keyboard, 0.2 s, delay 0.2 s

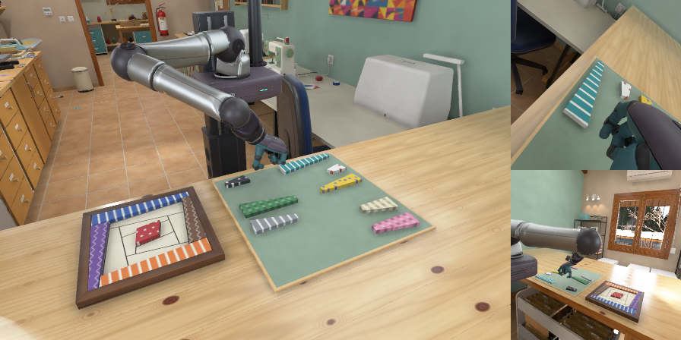R 31 478 811, -3 100 6, 90 0 43, 27, tips 16 18 107, 16 76 107, 6 43 74, -10 40 66, -21 39 60. Base. Camera 536, -2 51 86, 100 3 0

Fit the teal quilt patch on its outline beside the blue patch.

> d17 w17 q16 x1
